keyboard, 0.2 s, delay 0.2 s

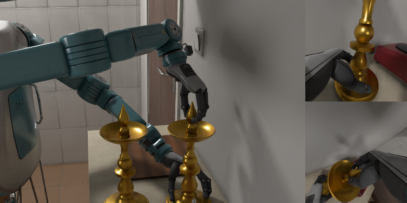R 103 372 885, -1 100 0, 57 0 -82, 22, tips 15 29 124, 24 65 125, 6 66 125. L 103 621 883, 8 66 -74, -100 9 -2, 82, tips 19 1 125, 21 -93 126, 6 -99 125. Base. Camera 648, 0 35 94, 100 0 0

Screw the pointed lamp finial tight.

R> e1 x15 thumb 0 -2 1 L> x2 middle -1 0 0
